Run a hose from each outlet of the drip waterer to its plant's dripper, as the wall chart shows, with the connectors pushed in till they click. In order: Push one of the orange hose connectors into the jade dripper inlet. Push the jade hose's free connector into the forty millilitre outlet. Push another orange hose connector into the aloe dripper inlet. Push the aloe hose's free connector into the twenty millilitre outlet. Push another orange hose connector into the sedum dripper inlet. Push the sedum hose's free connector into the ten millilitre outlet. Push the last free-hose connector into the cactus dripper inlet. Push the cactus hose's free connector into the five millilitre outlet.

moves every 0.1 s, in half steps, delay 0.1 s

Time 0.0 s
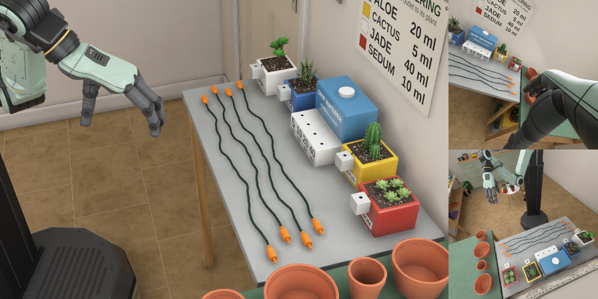C537 R445642463500600500600500491115t519487648i527625649m505626650r484626645e381648509

hold
Rm500498500
Ri497500500m500477498r500488501
Ri495500500m501448482r500451492
Ri493500499m502436455r502430465
Rm502455450r503441438
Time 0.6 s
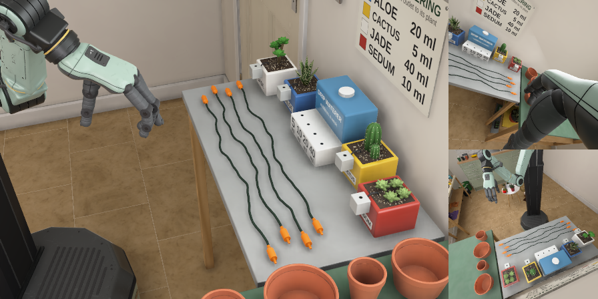C537 R445642463500600500600500491098t519487648i523624649m506584639r483591643e381648509

Rm502481465r503473446
Rr501495471
Rm500498492r500500491
Rm500500494
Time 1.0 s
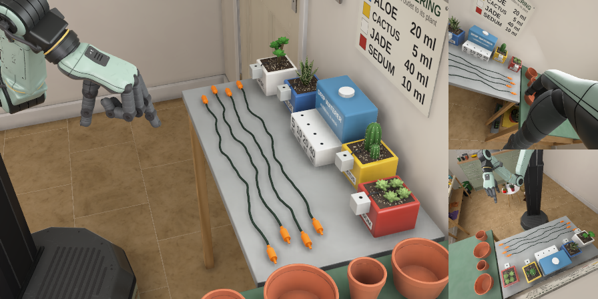C537 R445642463500600500600500491081t520487647i520621650m508553595r486548581e381648509

R500502500m500500496r500500499
R500510500e500510500
R500522500e500522500
R500530500e502532499
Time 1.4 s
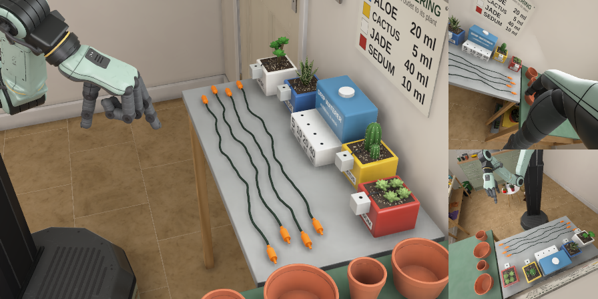C537 R445644463500600500600500491081t520487647i520621650m508553590r487548580e381649509

R500538500e500538500
R500546500e498544504
R500552500e496546505
R500546500e498544504
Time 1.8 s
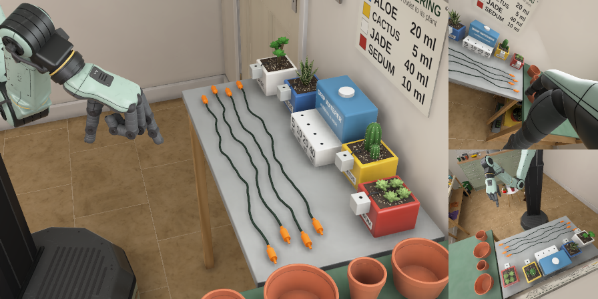C537 R445654463500600500600500491081t520487647i520621650m508553589r487548580e381657509

R500540500e500540500
R500538500e500540500
R498540501e500540500
R498538501e500540500
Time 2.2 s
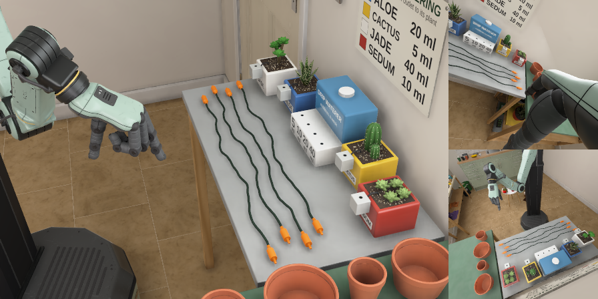C537 R445663463500600500600500491081t520487647i520621650m508553590r487548580e381667510

R501540502e500540500
R501538502e502540499
R500540500e502540499
R500542500e500540500
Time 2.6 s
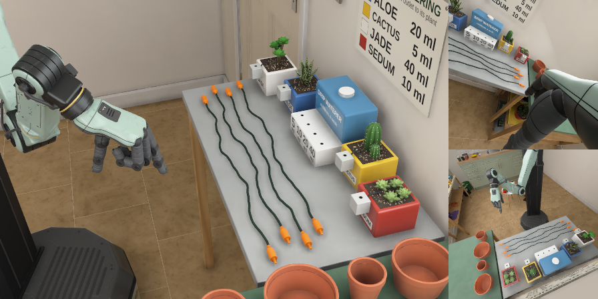C537 R445672464500600500600500491081t520487647i520621650m508553589r487548580e381676510

R500540500e500540500
R500538500e502540499
R500540500e500540500
R500540500e500540500
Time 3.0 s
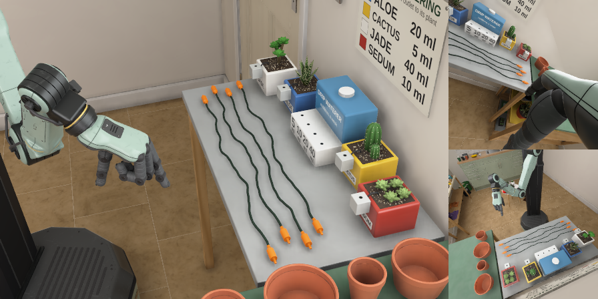C537 R445681463500600500600500491081t520487647i520621650m508553589r487548580e381685510

R500540500e500540500
R500538500e500540500
R500538500e500538500
R500536500e500538500
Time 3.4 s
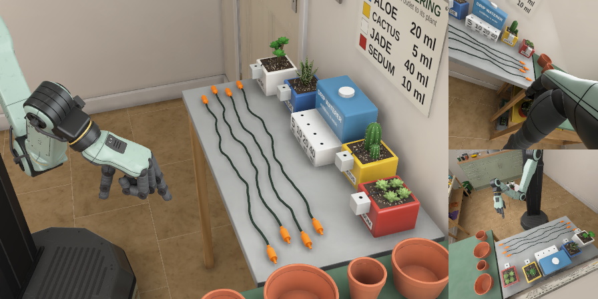C537 R445690463500600500600500491081t520487647i520621650m508553589r487548580e381694510

R500534500e502538499
R500528500e504536495
R500518500e504524495
Re501510497
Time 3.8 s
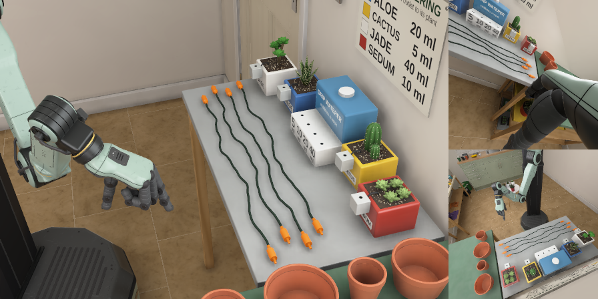C537 R445697463500600500600500491081t520487647i520621650m508553590r487548580e381702509

hold
hold
hold
R502502518501498497500t500501500i500499500
R506502542501496494500t500504501i500496500
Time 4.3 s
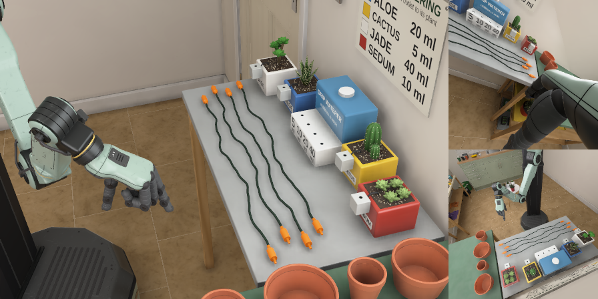C537 R445697463500600500600500491081t520487647i520621650m508553589r487548580e381703509

R511502570502494489500t500508501i500494500
R514504594503492486500t500510501i500494499
R518506613504490485500t500511500
R521506625506490484500t500510500
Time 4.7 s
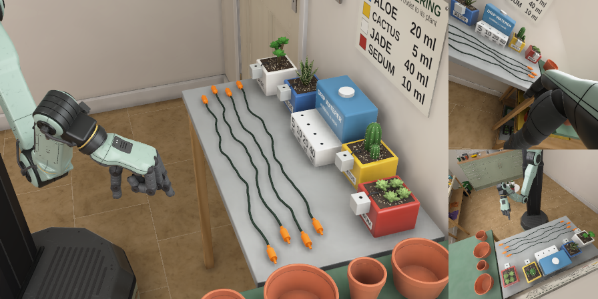C537 R448698481509600501600491496065t520497649i520609652m508553589r487548580e377710521

R522504630508490487500t500510500i500497499
R523504629511490491500t500509499i500494500
R525504628513490498500t500504500i500493497
R525506628515488504500t500503499i500496499
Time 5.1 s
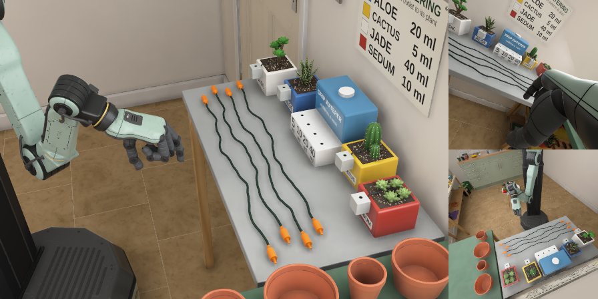C537 R453698510517598508599483502050t520509648i520604650m508553589r487548580e374715535

R527504626517488508500t500503497i500497498
R527504626518490509500t500507500i500494501m500500499r500500499
R528504628518490509500t499500500i500498498m500500501r500501500
R528504628518490509500t500501500i499500500m500500501
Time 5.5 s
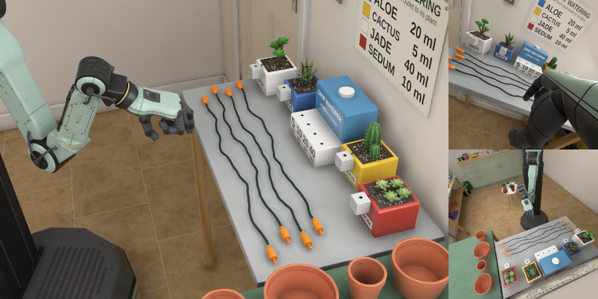C537 R458699535510598519599488508044t520513647i520599648m508553589r486548580e376716541

R528504628519490511500t500505501i500496500m500500498r500500499
R528504625519490511500t501511500i501489499m500499496r500500496
R528504625518490509500t500511500i501489499
R527506626518490509500t500506500m500500496r500500496
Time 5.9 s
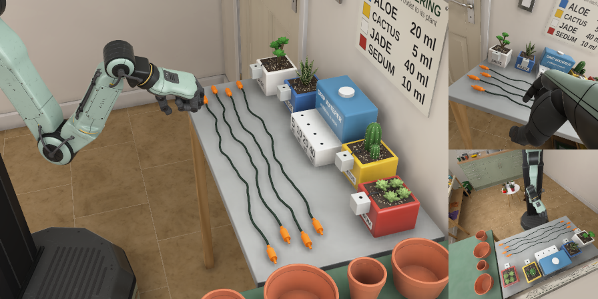C537 R464700564500595532599495514035t520518648i520593648m508552588r487549578e381715548

R526510618517490508500t500489499i499511499m500501503r500500504
R523518603514490507500t499488498
R515526577513492506500t501490498r500500504
R508532552511496502500
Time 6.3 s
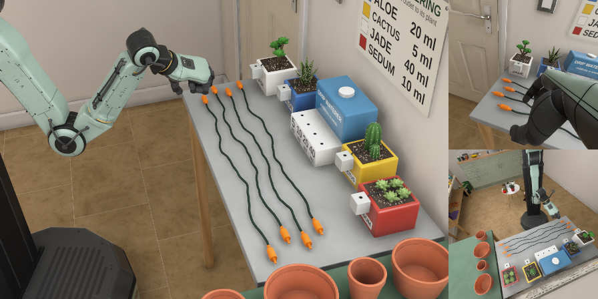C537 R469702590491590542598500522040t520516647i520597647m508552588r487549579e385714555

R503528527508498502500t499499500
R499520510t500499500
R501514502503500498500t498500500
Rt498500500
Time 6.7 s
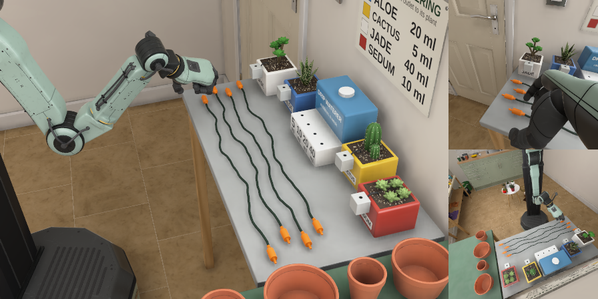C537 R469708598488588546597501524045t520512646i520600646m508553589r487549580e382715557

R500502500
R500502500
hold
hold
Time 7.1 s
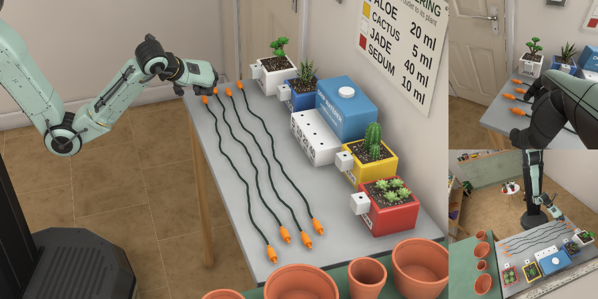C537 R469709598489587547597499524045t518512646i520600646m508553589r487549580e381715557

hold
R499510506
R498522511
R497534514
R498540516
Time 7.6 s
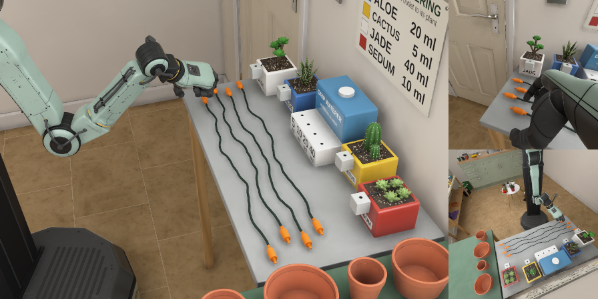C537 R469711599489587547597500524045t518512646i520600646m508553589r487549580e379716557

R498536511
R498528504
R500518500
R500512500
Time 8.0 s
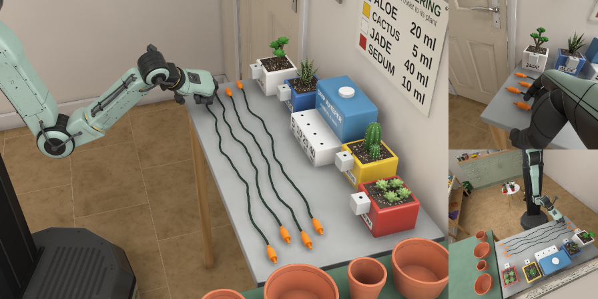C537 R469719601488587547597500525045t518512646i520600646m508553589r487549580e375717557

R493508497500494500500
R485504496500486500500
R481500493500482500500
R481496493500484500500t502501499i500498497
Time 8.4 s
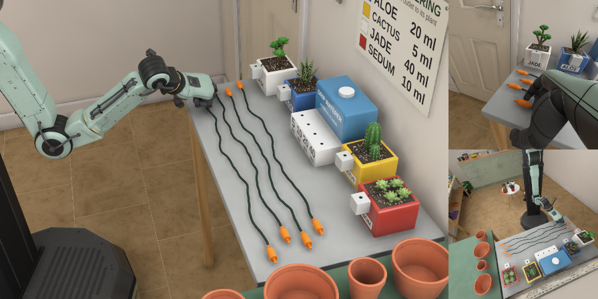C537 R467721601486587547596500529045t518512646i520600646m508553589r487549580e374717557

R488494496500490500500t502503497i500498499
R497494499501494502500t501505501i500495500m500500499r500500499
R501498502t500500499i500499497m500500501r500499500
R502504503498500501500t501503493i501497492
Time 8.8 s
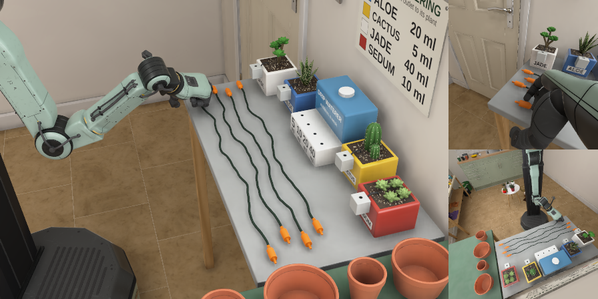C537 R464720600482587546593500538040t520516645i520596645m508553589r487549579e375717556

R503508505t501503490i501498492m500500501r500500501
R503508505t500503491i501496492
R505508504t501504492i501496493
R505510504t500503498i500499500m500500499r500500499
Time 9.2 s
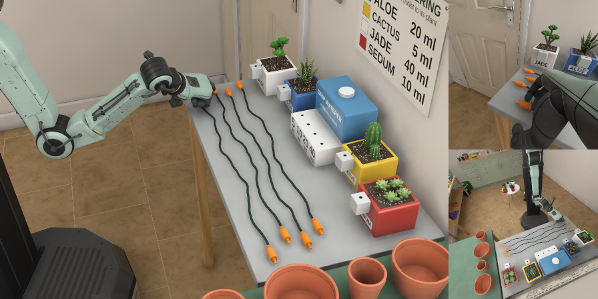C537 R465721601482587545593500538035t521519636i521592636m508553590r487548580e375717556

R506510506t501507498i501495499m500500497r500500497
R506510506t501501497i501498498m500500499r500500499
R507508503t501502496i501497496m500500501r500500501
R509506503t501501497i500499498
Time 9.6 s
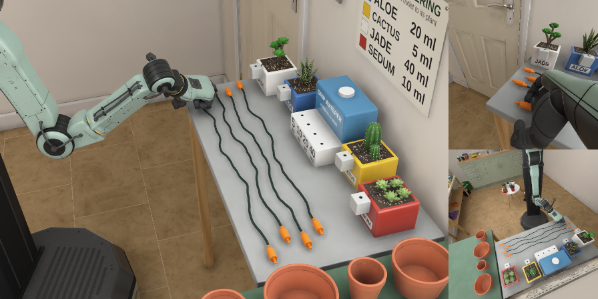C537 R466724602481587545593500538027t522524631i522587631m508553588r487548578e375717557

R509504503t500502499i500496500
R509504503t500503499i500495500
R511504502t500505500i501495500
R508504502i500495500
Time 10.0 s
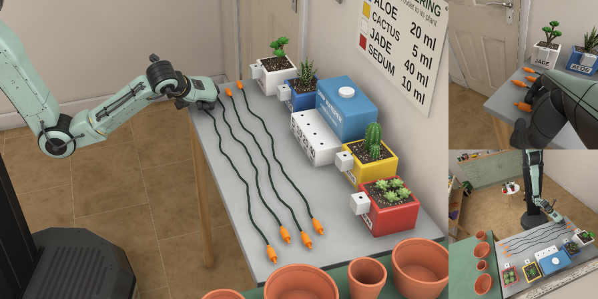C537 R468725603482587545593500538023t522526629i522584631m508553590r487548580e376717557

R506504501i500495500
R504504499t500502500i500495500
Rt500503500i501495500
Rt500504500i501495500
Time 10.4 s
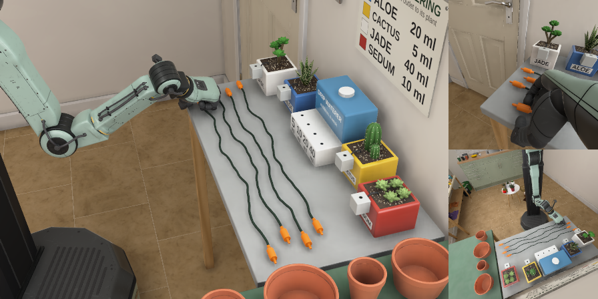C537 R470725603482587545593500538016t523530629i523578631m508553590r487548580e377716557

R500504500t499504500i500495500
Rt499504500i500495500
Rt499504500i500495500
Rt499504500i500495500
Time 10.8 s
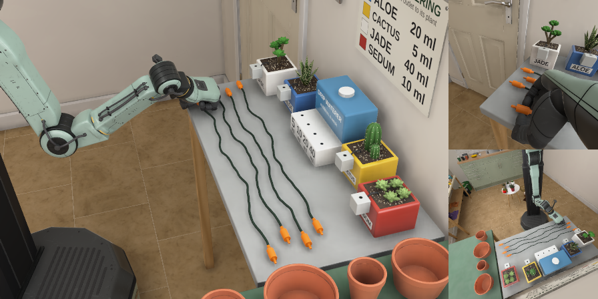C537 R470725603482588545593500538009t523534629i524572631m508553590r487548580e378716557

Rt499504500i500495500
Rt499500500i500499500
Rt500506498i501494497m500500498r500500498
Rt500511496i502489494m500499496r500500496
